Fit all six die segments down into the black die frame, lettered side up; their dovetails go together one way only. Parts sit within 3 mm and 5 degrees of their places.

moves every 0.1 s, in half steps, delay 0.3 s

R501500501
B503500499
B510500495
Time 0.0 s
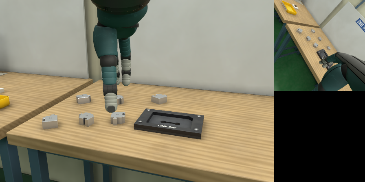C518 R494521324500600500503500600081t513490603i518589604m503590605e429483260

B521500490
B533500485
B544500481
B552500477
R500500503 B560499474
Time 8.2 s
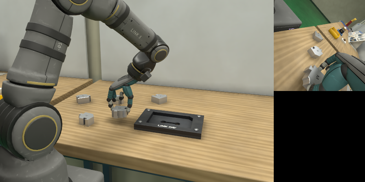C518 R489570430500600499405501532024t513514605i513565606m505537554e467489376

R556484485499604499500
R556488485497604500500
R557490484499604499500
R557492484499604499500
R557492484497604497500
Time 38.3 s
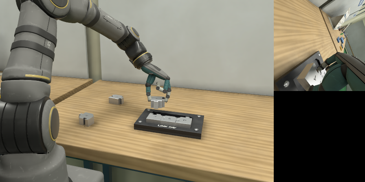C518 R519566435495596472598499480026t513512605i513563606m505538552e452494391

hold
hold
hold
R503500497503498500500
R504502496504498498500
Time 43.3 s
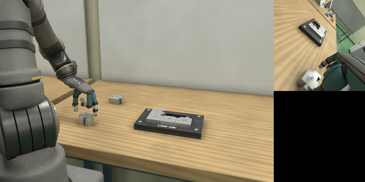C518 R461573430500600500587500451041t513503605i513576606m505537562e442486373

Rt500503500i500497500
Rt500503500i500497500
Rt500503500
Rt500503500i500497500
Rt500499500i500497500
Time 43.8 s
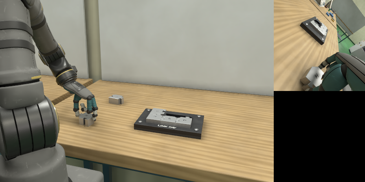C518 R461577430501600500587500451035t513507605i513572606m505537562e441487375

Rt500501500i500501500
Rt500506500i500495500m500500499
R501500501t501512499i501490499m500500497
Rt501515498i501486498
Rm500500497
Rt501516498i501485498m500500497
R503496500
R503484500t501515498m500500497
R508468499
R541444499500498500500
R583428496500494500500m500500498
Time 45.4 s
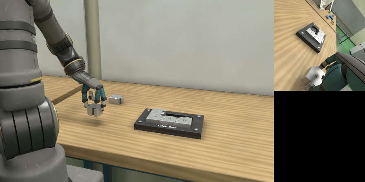C518 R470567430500600500588500453030t513510604i513569605m506537555e446485370

R675494492501488499500
R675500492500488497500
R672506492500488497500
R661510493500490497500
R643514495501490499500
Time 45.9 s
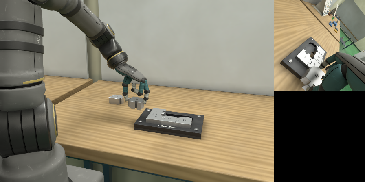C518 R504563429499600500592501460031t513510604i513569605m506538553e450485370

R607518496
R574520498503494497500
R540514500
hold
hold
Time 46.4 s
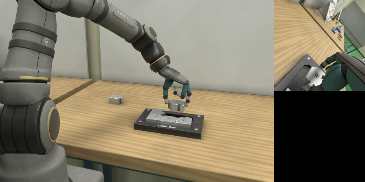C518 R534565427499600499594501466031t513510604i513569605m506538553e455490383

R500500500
hold
hold
hold
R499500499503500500500
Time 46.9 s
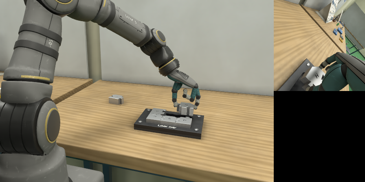C518 R539567427500600500595500468031t513510604i513569605m506538553e457491386

R498504496
R500508497
R500512497
R500514500
R500514500
R500512500
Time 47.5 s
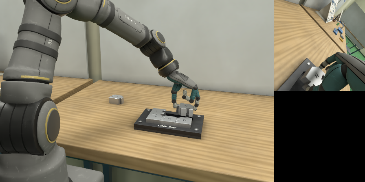C518 R538568427500600502595500468031t513510604i513569605m506538553e457491386

R500512500
R500512500
R500512500
R501512501
R501512501
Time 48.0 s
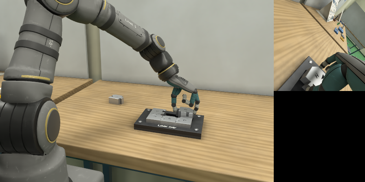C518 R538571427500600501595500468031t513510604i513569605m506538553e457492387

R501512501
R503510500
hold
hold
hold
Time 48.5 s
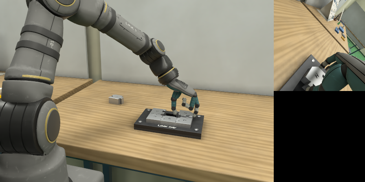C518 R538574427500600501595500468031t513510604i513569605m506538553e457493388

R500500500t501512499i501489499
R500498500t500504500i500496500
R500494500t500499500i500501500
R501490501t500499500i500501500
R501478501t500498500i500502500
R496466504500496500500t500498500i500502500
R469454526500476500500t500496500i500504500
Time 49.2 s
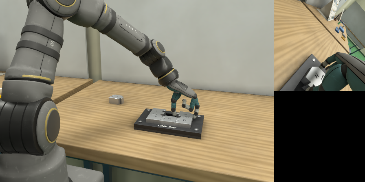C518 R538575427500600502595500468033t512509605i513570605m506538553e457493389

R438448552500452500500i500503500m500499504
R406456580500430500500m500500505
R390470595499420499500m500500506
R379484604499414499500m500500505
R376492607500412500500m500500504
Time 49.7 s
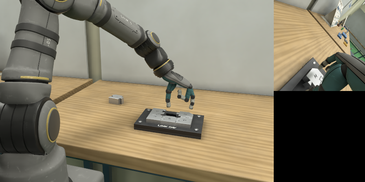C518 R533567432500600502598500482038t512505605i513574605m506537554e456490384

R376498607500412500500m500499503
R376502607500412500500
R376508607500412500500
R378512605500414500500m500500501
R388520596500420500500
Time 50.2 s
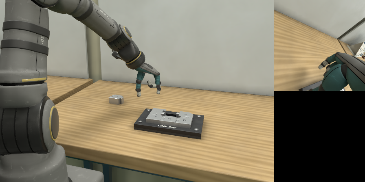C518 R509565452500600501592499540039t512504605i513574605m506537561e452486376

R402526584499428501500
R429530563500444503500
R456530541501460501500
R480522520501478501500
R493512507
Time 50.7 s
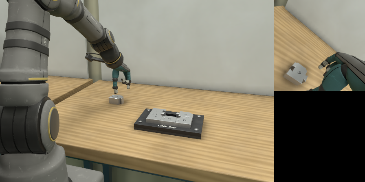C518 R486568471501600500557500582039t512504605i513574605m506536562e451488380

hold
hold
hold
R501510501t500502500i500497500
R501518501t500504500i500495500
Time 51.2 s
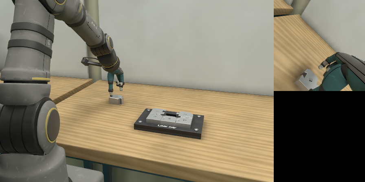C518 R482571475500600500545500589039t512504605i513574605m506536562e452489383

R501528501
R501528499t500504500i500495500
R501524499t500503500i500495500
R501516499t500503500i500495500
Rt500504500i500495500
Rt500504500i500495500
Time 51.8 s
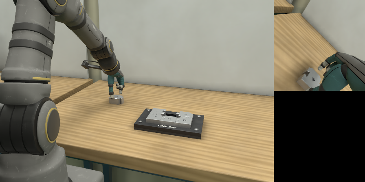C518 R482575475500600500545500589033t513508605i513569605m506536562e453490384

Rt500504500i500495500
Rt500504500i500501500
Rt500504500i500501500
Rt500501500i500498500
Rt501505499i501492499m500500499
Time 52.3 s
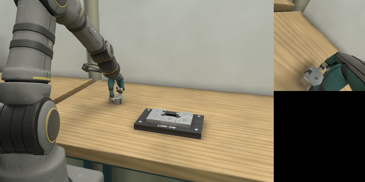C518 R482577475500600500545500589025t513513605i513563606m506536562e453490385

Rt501510498i501486497m500500497
Rt501514497i502484496
Rm500500497
R500492500t501515497m500500497
R500478500
R505462497500516500500m500500497
R515446486500542500500
R527442476500570500500
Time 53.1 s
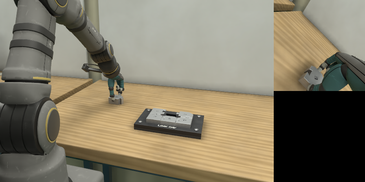C518 R482577475500600500545500589022t513515604i513561605m506537558e453490385

R537446464500588500500m500500498
R548456457500598500500
R555468450500600500500
R558476447499602499500m500501498
R558482447499600499500
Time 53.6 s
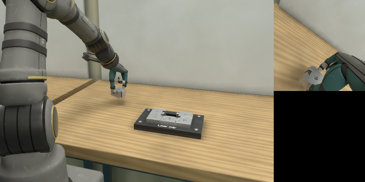C518 R486568471499600500574501568022t513515604i513561605m506537555e448489383

R558486447499600499500
R558488447499600499500
R559490445499600499500
R559492445499600499500
R557496444500600500500
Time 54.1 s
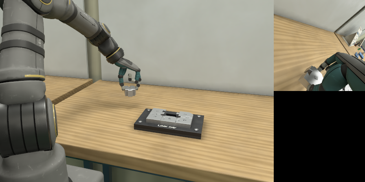C518 R497563461499600500600501506022t513515604i513561605m506538553e444491386

R559496445500600500500
R559498445500600500500
R559500445497598500500
R558502447497598500500
R556504446499598501500
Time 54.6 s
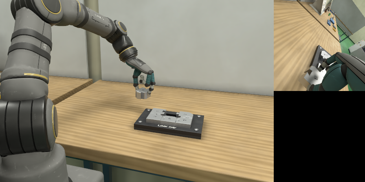C518 R508563450500600501581501441022t513515604i513561605m506538553e446497396

R556504446500598500500
R557506444500598500500
R555510447500594500500
R551512452500586500500
R539516462500570500500
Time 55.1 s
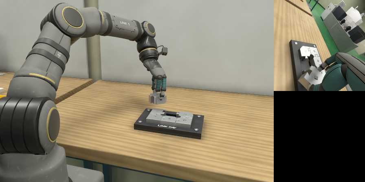C518 R520563439500600500525500403022t513515604i513561605m506538553e456507406

R527514473499552501500
R516512485500534500500
hold
hold
hold
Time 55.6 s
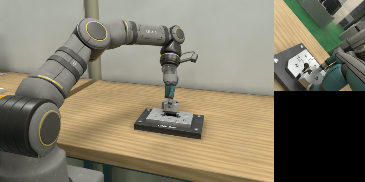C518 R528566432500600500474500404022t513515604i513561605m506538553e471516408

hold
hold
R499500499500500503500
R499504499
R499508499500502503500
R499510499
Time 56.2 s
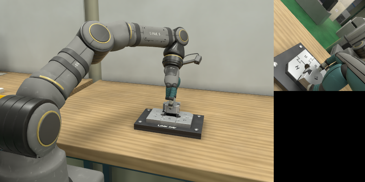C518 R529567431500600500468500405022t513515604i513561605m506538553e473517408

R499512499
R501512499
R501514499
R501512499
R499512499
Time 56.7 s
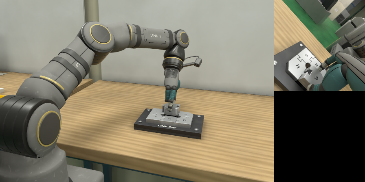C518 R528569431499600500468500405022t513515604i513561605m506538553e474518408

R500512500
R500508500
hold
hold
hold
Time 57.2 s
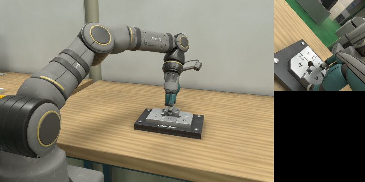C518 R528572431499600500468500405022t513515604i513561605m506538553e473518408

R500498500t501511498i500489498
R500496500t500504500i500496500
R500494500t500499500i500501500
R500488500t500498500i501501500
R500478500t500498500i501502500
R500468500t500494500i500507500m500499503
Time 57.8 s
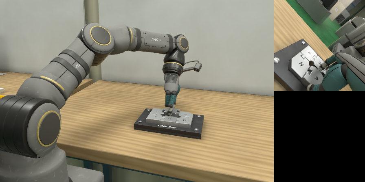C518 R528573431499600500468500405023t513515604i512562605m506538553e473519408

R500450497t500493500i500509500m500500505
R498440496t500494500m500500505e511476478
R498448496m500500505e519472469
R499468499m500500505e518476473
Ri499501500m500499504e510488485
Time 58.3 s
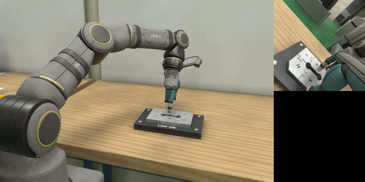C518 R528568431499600500468500405030t513510604i513568605m506537555e474518408

hold
R500498500
hold
hold
hold
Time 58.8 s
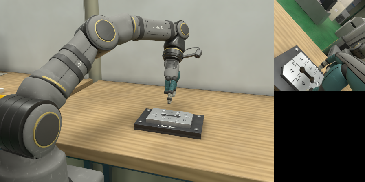C518 R528562431499600500468500405036t513506604i513572605m506536562e476514404

hold
hold
hold
hold
hold
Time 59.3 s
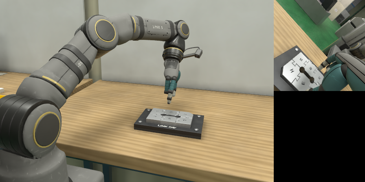C518 R528562430499600500468500405036t513506604i512572605m506536562e476514404

hold
hold
hold
hold
hold
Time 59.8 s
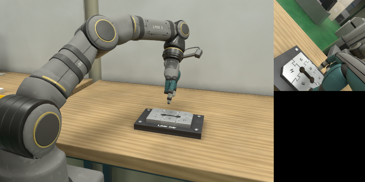C518 R528562430499600500468500405036t513506604i512572605m506536562e476514404

done
